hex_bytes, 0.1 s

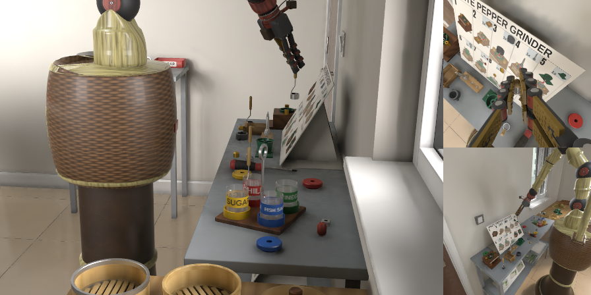R 227 295 1879, 46 83 31, 56 0 -83, 8. Camera 603, 0 29 96, 100 -1 0

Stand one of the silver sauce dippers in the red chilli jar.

7178B67BC7CA80985EFF1
